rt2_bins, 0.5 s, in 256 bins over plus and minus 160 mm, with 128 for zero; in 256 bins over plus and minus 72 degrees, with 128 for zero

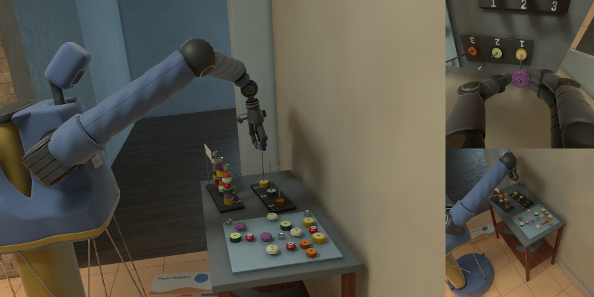R 818 209 224, 14 1 -99, -15 99 -1, 30, tips 0 -26 176, 15 26 178, -15 27 178. Base. Camera 555 -1371 736, 5 95 -31, 99 -8 -9

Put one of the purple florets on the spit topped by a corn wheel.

0 128 128 116 128 128 128 230 128 128 128 128 128 128 128 128 128 128 128 128
